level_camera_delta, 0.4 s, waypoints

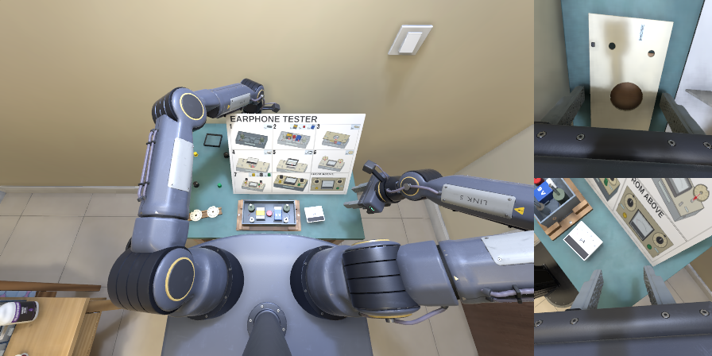R 270 667 270, -35 91 23, 55 0 84, 53. L -54 761 593, 0 100 0, -1 0 -100, 100. Base. Head 0 63. Camera 1562, 0 89 45, 100 0 0

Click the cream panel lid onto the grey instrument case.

R500500500 L500500500500500500460 B500500500
